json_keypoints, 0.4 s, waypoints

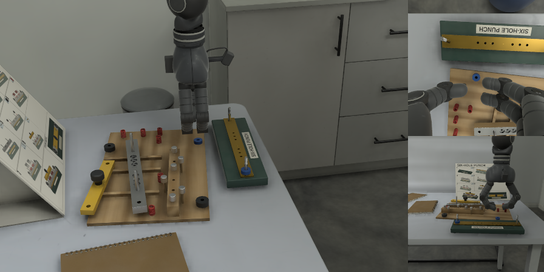R 796 -16 49, 0 0 -100, -34 94 0, 23, tips 0 -26 159, 15 20 160, -15 19 160. Camera 504 907 553, 25 -84 -48, -96 -26 -3
{"arm": {"points": [795.9, -15.7, 168.6, 803.0, -36.0, 48.6, 788.1, 4.9, 48.7], "thumb": [0.0, -26.4, 158.6], "index": [15.2, 19.6, 160.1], "middle": [-15.2, 19.4, 160.1]}}

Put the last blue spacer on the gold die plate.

{"arm": {"points": [796.4, -15.8, 168.6, 801.9, -32.9, 48.5, 789.2, 1.7, 48.6], "thumb": [0.0, -21.7, 158.3], "index": [15.2, 18.3, 160.1], "middle": [-15.2, 19.0, 160.1]}}
